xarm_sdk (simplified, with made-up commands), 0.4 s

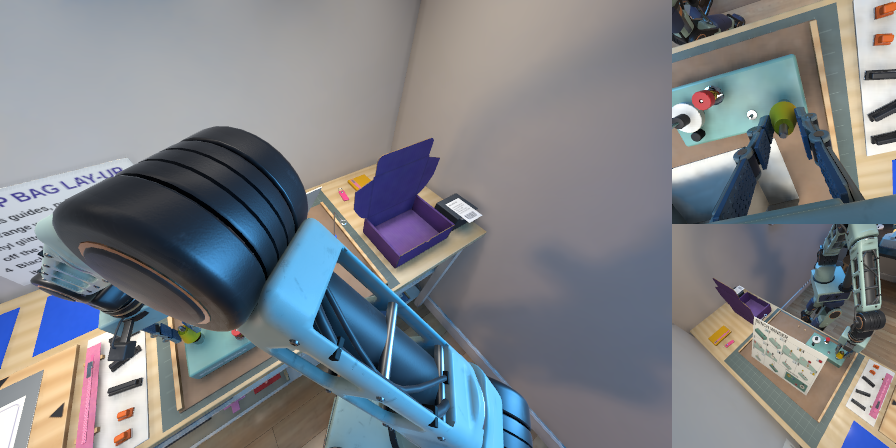R 41 549 958, 1 -1 -100, -75 67 -1, 32. Base. Camera -5 158 1525, 63 19 -75, 29 -96 0
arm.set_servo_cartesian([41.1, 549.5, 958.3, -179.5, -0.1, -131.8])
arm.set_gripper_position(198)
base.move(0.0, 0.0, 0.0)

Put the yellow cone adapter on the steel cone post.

arm.set_servo_cartesian([41.2, 549.6, 937.5, -179.6, 0.0, -131.9])
arm.set_gripper_position(126)
